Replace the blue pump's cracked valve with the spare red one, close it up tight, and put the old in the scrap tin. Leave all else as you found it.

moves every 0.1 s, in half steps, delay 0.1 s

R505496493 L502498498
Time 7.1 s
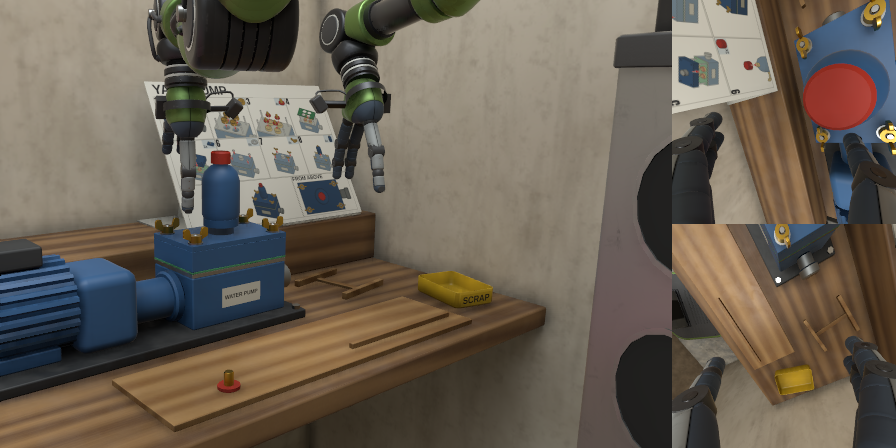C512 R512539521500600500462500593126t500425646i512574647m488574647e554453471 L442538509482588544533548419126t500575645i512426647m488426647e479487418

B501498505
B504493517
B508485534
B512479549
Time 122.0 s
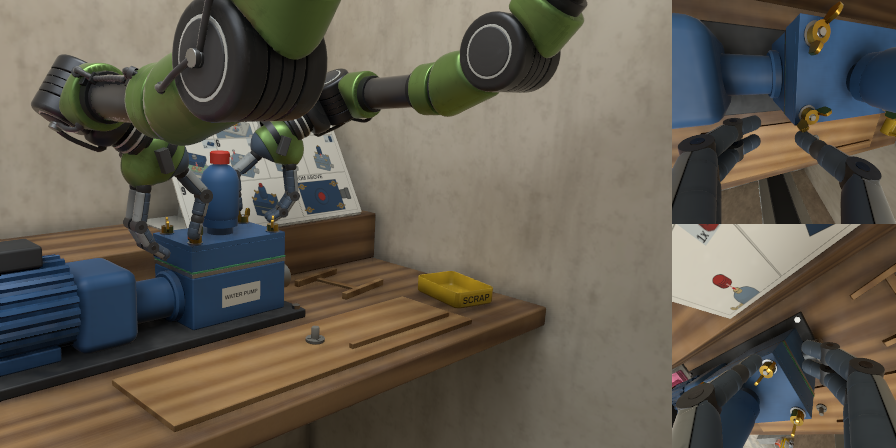C512 R468555531471595490590531531038t500471644i512526646m488525646e559491480 L449555477524595519574469560035t500520642i512467647m488467647e485498395

R561456456t500501502i500499501m500500501 L514462454491476505500t500511503
R591476434t500503501i500498501 L516482434487464508500t500513503
R599488417500502498500t500504500 L518494421485458508500
R587496403501504494500t500506498i500496499m500495499 L518500417485456508500
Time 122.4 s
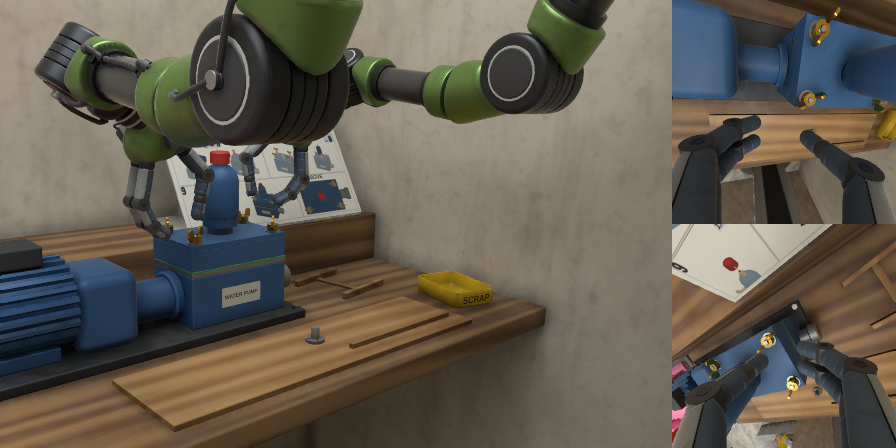C512 R476547525470595490590531531030t500475645i512522646m488522646e568499472 L451548471519597518567474570044t500528645i512467647m488467647e491503388

R567502391501508490500t500515495i500489497m500488497 L516502417485456508500
R550506381502512486500t500502500i500497500m500498500 L516504417485456508500t500501500
R539508374502514484500t500497502i500503501m500503501 L516502419485458508500
R535516373502514484500 L516502417483458508500
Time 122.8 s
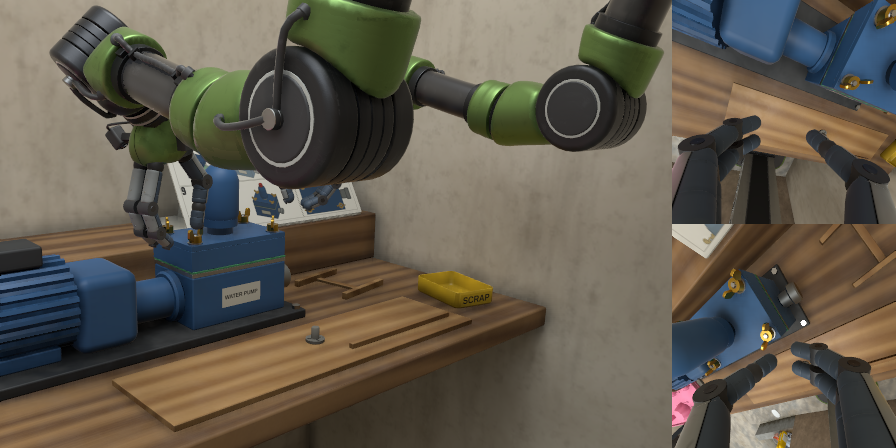C512 R489547507475596493592526528013t500485642i512515645m488515645e581508456 L453548456510599513547484587049t500533646i512467647m488467647e503509376

R533528377502514482500 L516502417483456508500
R531552391504516481500 L516502421485458508500
R523578412503516479500 L517502427485462508500
R517602441504516481500 L513500444489470507500
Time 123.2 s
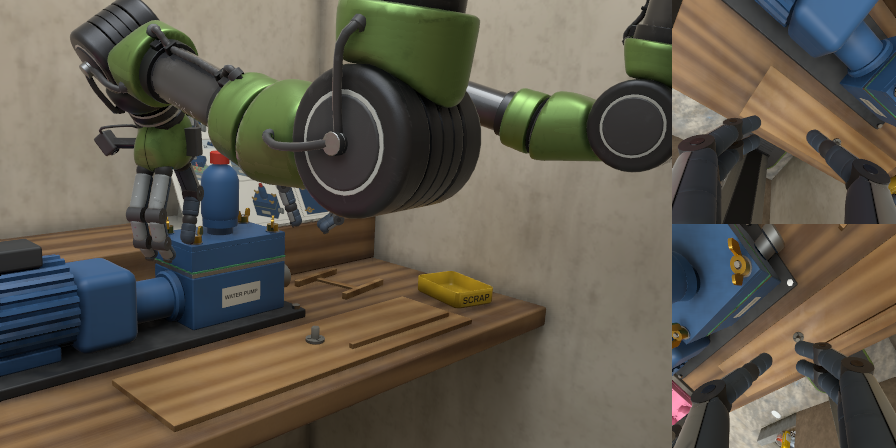C512 R495552486485599496597516519025t500478645i512520646m488520646e591511443 L456549442503600505523494597049t500534646i512467647m488467647e514511366

R508616467504514481500
R502614488504514485500 L503500490
R500596496502510488500
R502566500501508492500
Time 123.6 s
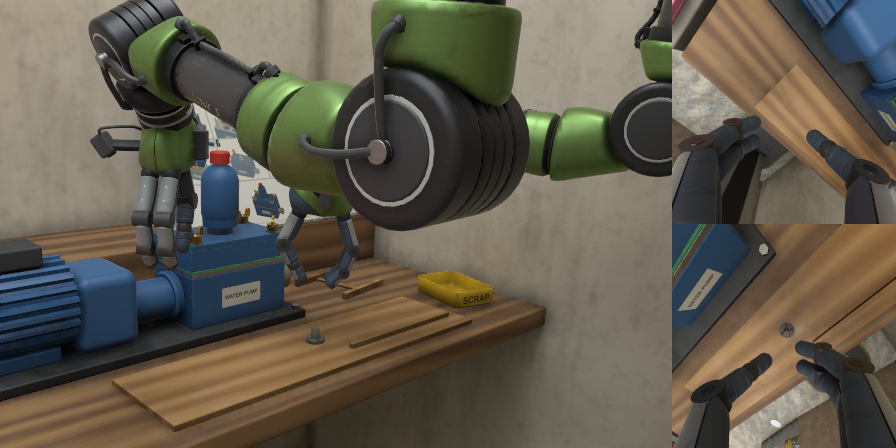C512 R497571478496600499599504511025t500478645i512521646m488520646e593511441 L457549434500600501510499600049t500534646i512467647m488467647e519512362

R502534498
R504512498
hold
hold
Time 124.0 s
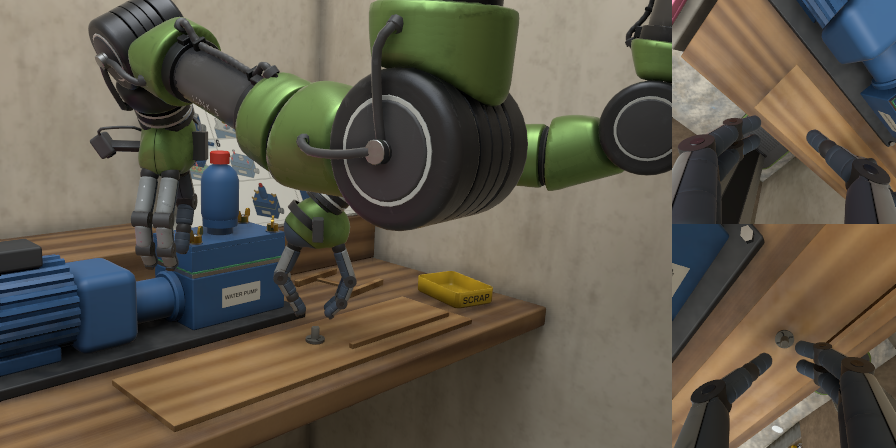C512 R497579478500600500600500507025t500478645i512521646m488520646e591511442 L457549435500600500510500600049t500534646i512467647m488467647e520512362

hold
hold
R502516500
R502532500
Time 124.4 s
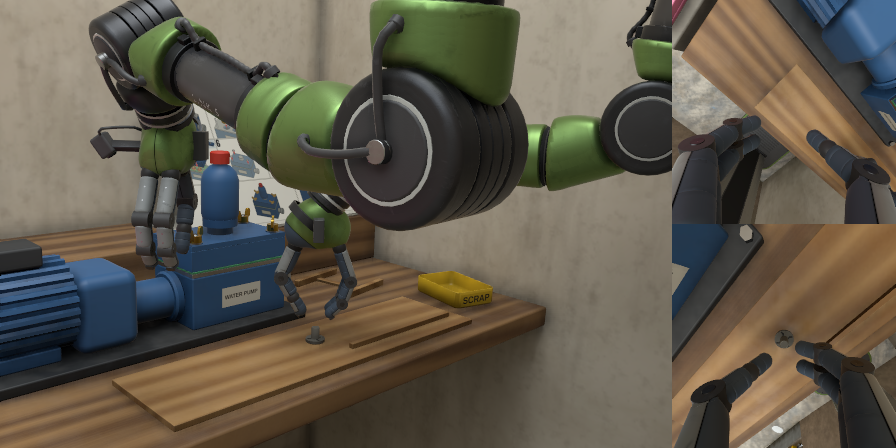C512 R497580478500600500600500507025t500478645i512521646m488520646e591511441 L457549435500600500510500600049t500534646i512467647m488467647e519512362

R504544501
R504542501
R504528501
R502514500
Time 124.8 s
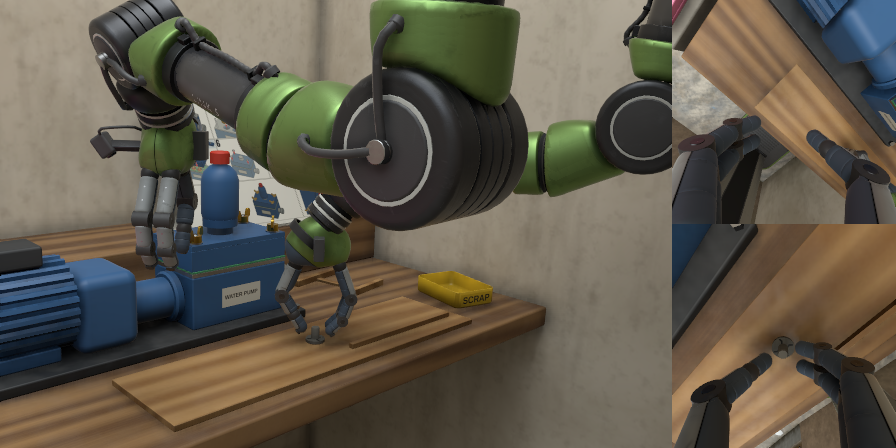C512 R497587478500600500600500507025t500478645i512521646m488520646e590511442 L457549434500600500510500600049t500534646i512467647m488467647e519512362

hold
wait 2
R502498498t500505500i500495500m500496500
R502496498
Rt500505500m500495500
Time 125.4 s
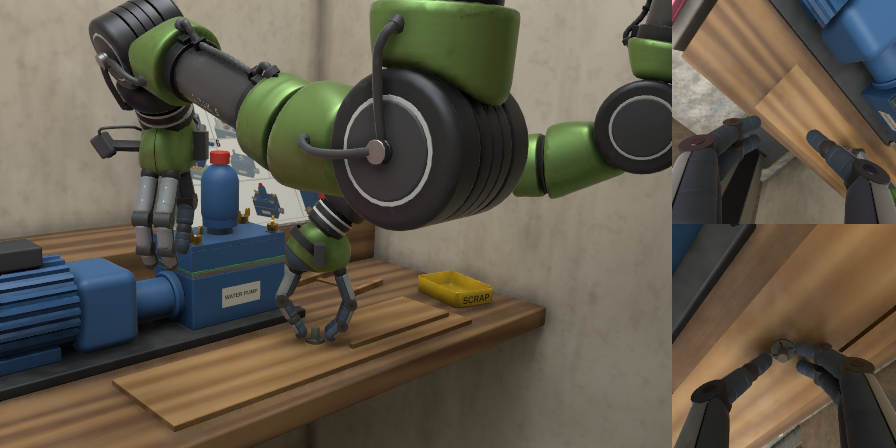C512 R497588478500600500600500507024t500479646i512520646m488520646e590511442 L457549434500600500510500600049t500534646i512467647m488467647e519512362

R502500500t500505500i500495500m500495500
Rt500505500i500495500m500496500
Rt500505500i500495500m500495500
Rt500505500i500495500m500495500
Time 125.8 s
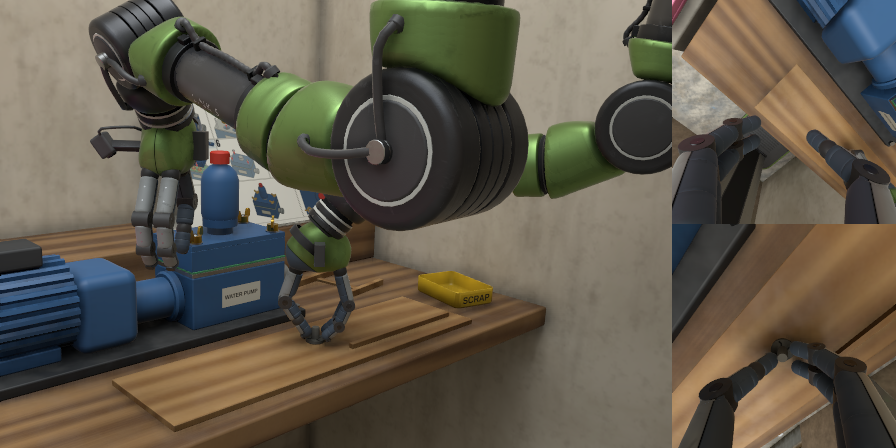C512 R497588478500600500600500507012t500486646i512514647m488514646e590511442 L457549434500600500510500600049t500534646i512467647m488467647e519512362

Rt500505500i500495500m500495500
R500492498t500500499i500500499m500495500
R502482498502500500500t500499499i500500499m500495500
R502464500502502500500m500495500
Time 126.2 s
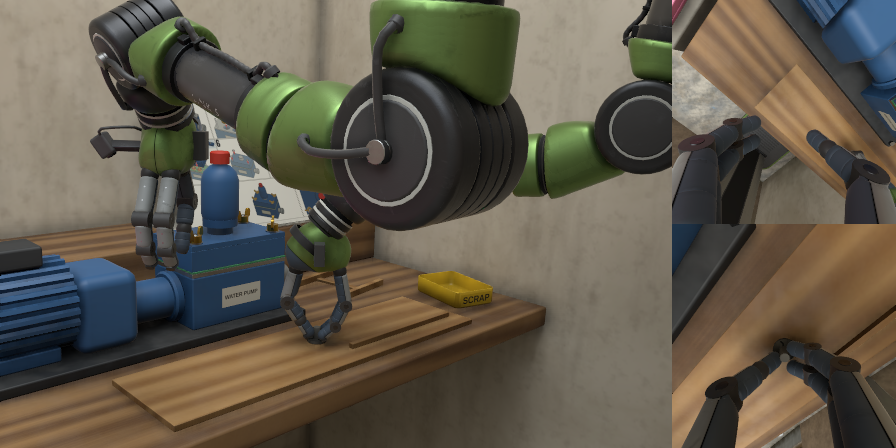C512 R497588478500600500600500507005t500489646i512512647m488509647e590511442 L457549434500600500510500600049t500534646i512467647m488467647e519512362

R504446501502506500500t500505499i500496499m500499499
R518430518504512500500t500509497i500494498m500498498
R537426536504516498500t500511496i500491497m500497497
R560444561503516496500t500508497
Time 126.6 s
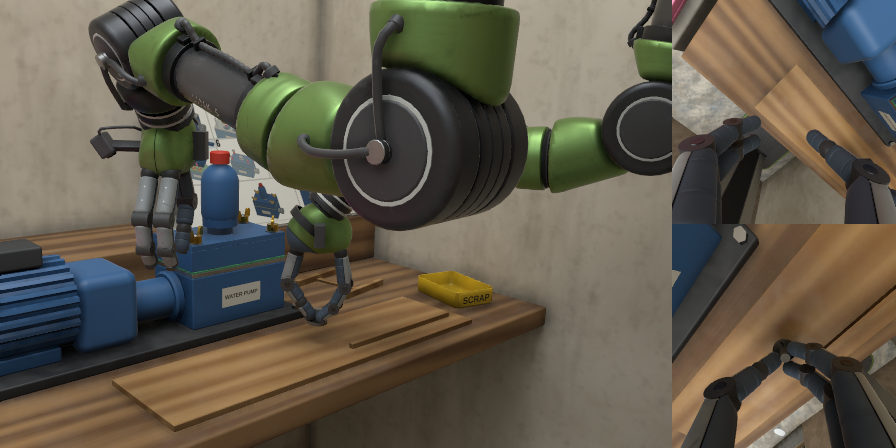C512 R498580479500600501600500504002t500490645i512512647m488505646e592511441 L457549434500600500510500600049t500534646i512467647m488467647e519512362

R576470579503516496500i500490496m500498499
R585490588503516496500
R588496592504516498500
R588496592506516497500
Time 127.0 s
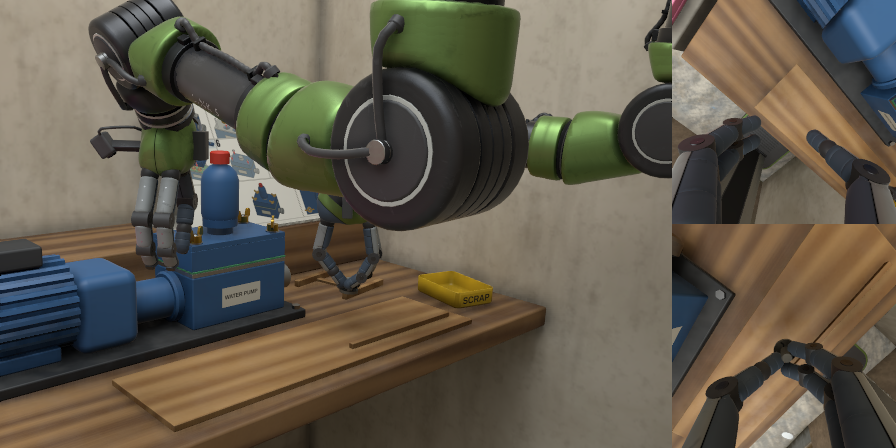C512 R510573491502600503600498494000t500491645i512513647m488503644e597512439 L457549434500600500510500600049t500534646i512467647m488467647e519512362

R588498592506516497500
R588498590505516495500
R588496592505516495500
R588496592505514495500
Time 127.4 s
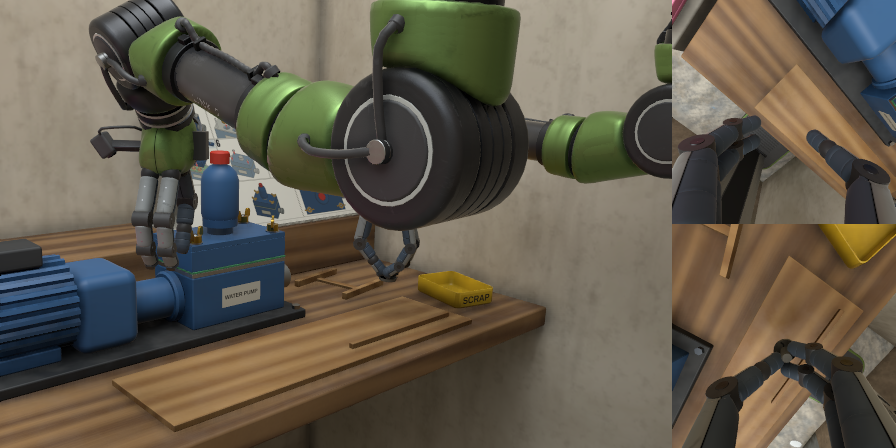C512 R525572508504600505599497484000t500491645i512512647m488503644e599512438 L457549435500600500510500600049t500534646i512467647m488467647e519512362

R588496592506514497500
R588498592506516497500
R588498590506516497500
R583504586505516495500
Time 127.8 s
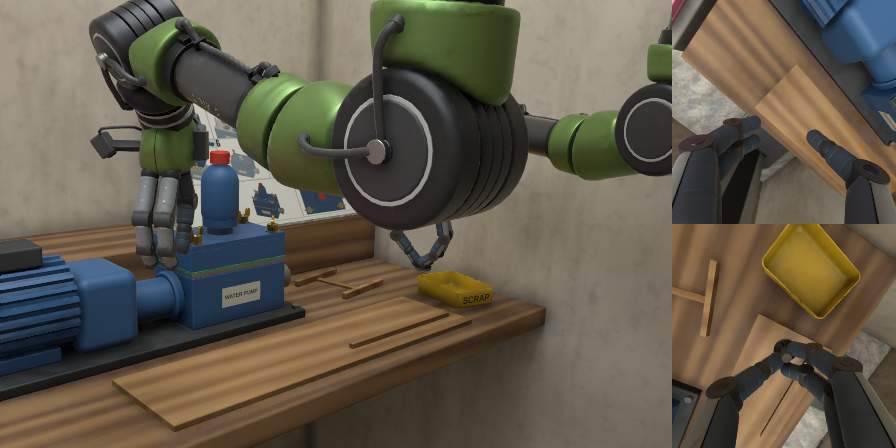C512 R540572524506600507597496475000t500491645i512512647m488503644e598512441 L457549435500600500510500600049t500534646i512467647m488467647e519512362

R576514579503514496500
R555532558503510496500
R535542536
R516536514
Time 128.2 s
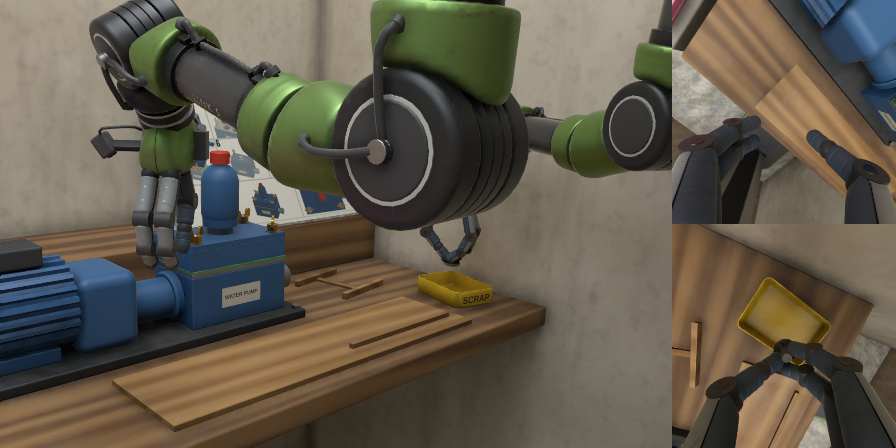C512 R554574538508599508594495467000t500491645i512512647m488503644e597511447 L457549435500600500510500600049t500534646i512467647m488467647e519512362

hold
hold
hold
R498520500500502502500
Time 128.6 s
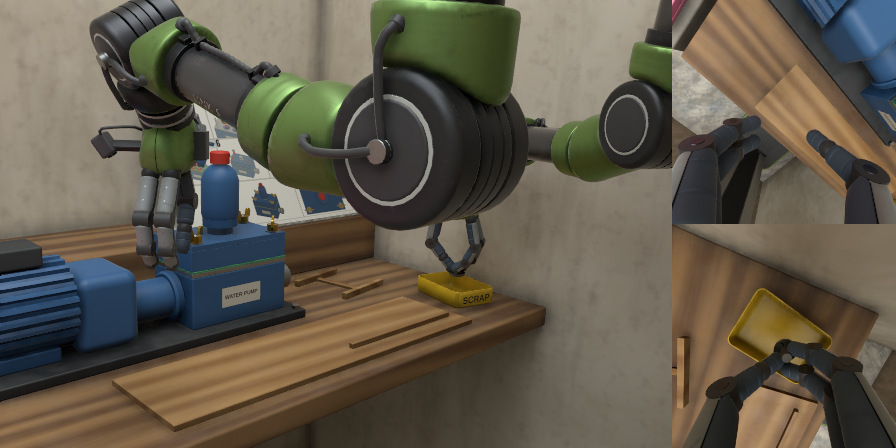C512 R556579540509599509594494466000t500491645i512512647m488503644e596511448 L457549435500600500510500600049t500534646i512467647m488467647e520512362

R494538503
R496546502
R498538500500500500500
R500528498t500505498i500489496
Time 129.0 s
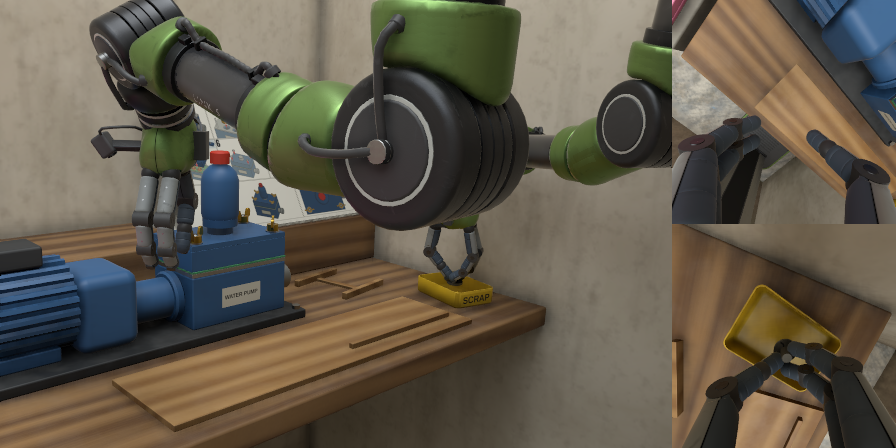C512 R555584540509599509594495465000t500491645i512512647m488503644e596511450 L457549435500600500510500600049t500534646i512467647m488467647e519512362

R500520498
R500512498
hold
hold
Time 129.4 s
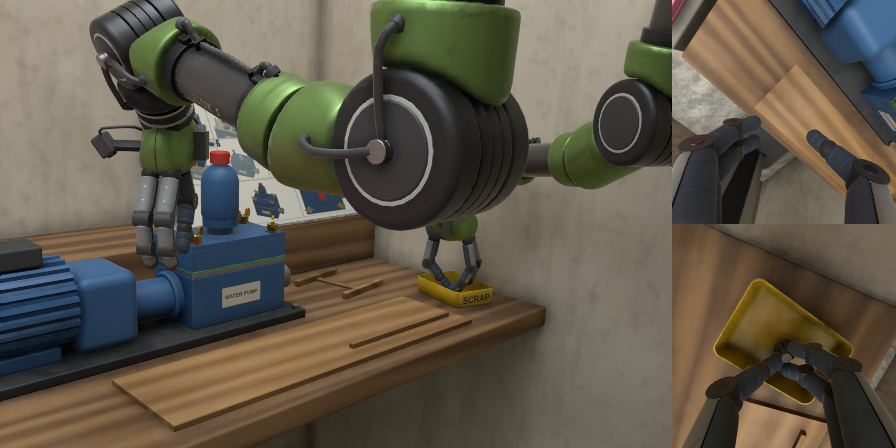C512 R555589540509599509594495465000t500491645i512512647m488503644e595511451 L457549435500600500510500600049t500534646i512467647m488467647e520512362

R502500498
hold
hold
hold
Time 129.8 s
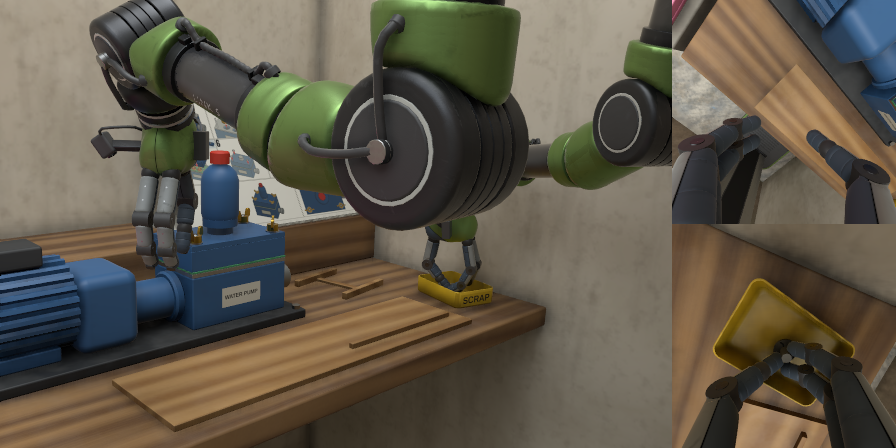C512 R555589540509599509594495465000t500491645i512512647m488503644e595511451 L457549435500600500510500600049t500534646i512467647m488467647e519512362

Rt500503499i500494498
R500496498t500501500i500499500
Rt500498500i500502500m500502500
R500494498t500497500i500503500m500503500
R502488498t500496499i500503499m500505500
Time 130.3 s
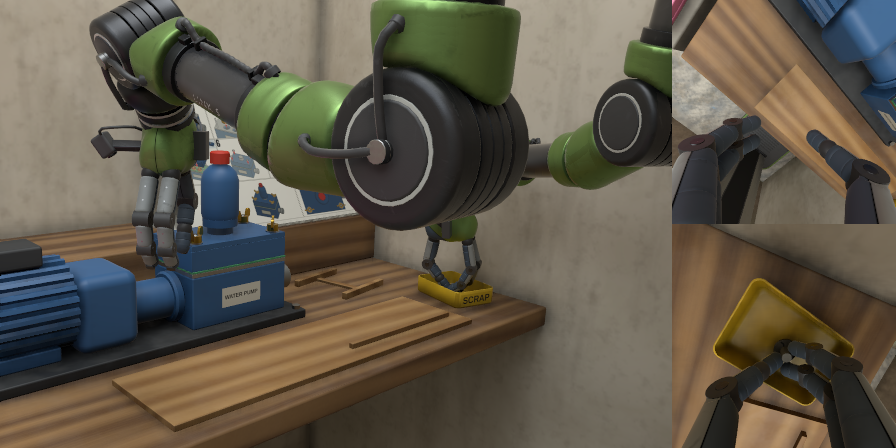C512 R555589540509599509594495465001t500490645i512514647m488503644e595511451 L457549435500600500510500600049t500534646i512467647m488467647e519512362

R502478498t500492500i500507499m500511501
R500460498i500505500m500512502
R498440496t500494501i500503500m500510502
R493418489m500506501
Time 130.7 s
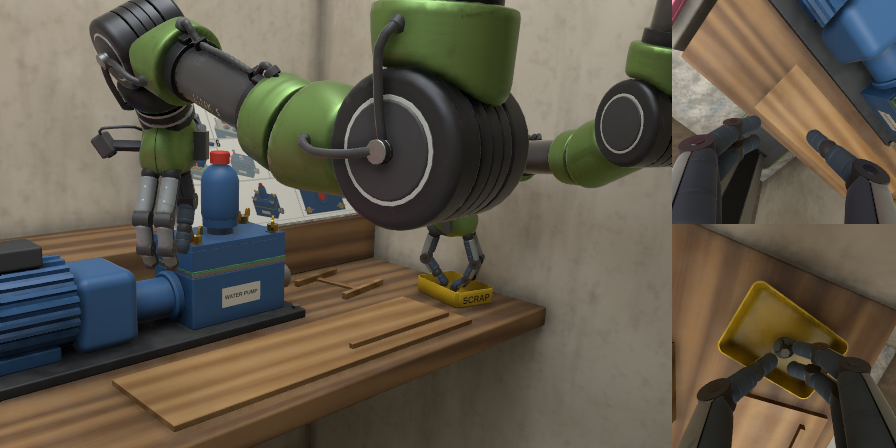C512 R555586540509599509594495465015t500483645i512519646m488512645e596511450 L457549435500600500510500600049t500534646i512467647m488467647e519512362

R489402477m500504501
R482396466
R479398460
R479412462
